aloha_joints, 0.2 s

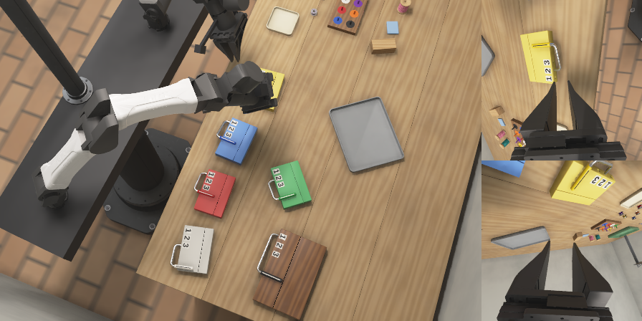R joints 46 46 60 28 85 21, 462 159 138, 44 58 -69, -53 78 32, 34. L joints -5 -19 146 27 82 92, 335 258 98, 45 -10 -89, -89 -13 -43, 18. Camera 698 -394 1372, -16 28 -95, 91 42 -3
[-0.092, -0.339, 2.555, 0.470, 1.429, 1.614, 0.24, 0.802, 0.799, 1.048, 0.482, 1.485, 0.372, 0.45]

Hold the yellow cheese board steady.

[0.007, -0.277, 2.560, 0.454, 1.463, 1.761, 0.24, 0.816, 0.947, 0.906, 0.504, 1.492, 0.401, 0.46]
